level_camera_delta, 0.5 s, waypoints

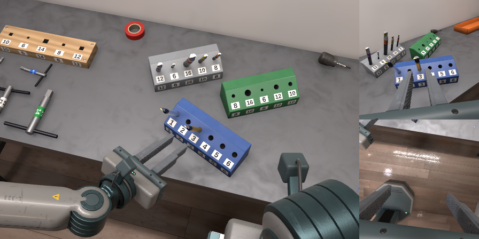R 104 550 60, 0 100 0, 97 0 -25, 128. L -19 747 355, 58 42 70, 77 0 -64, 28. Camera 870, -1 87 49, 100 1 0

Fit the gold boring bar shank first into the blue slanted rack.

R500500500500500500500 L554540569
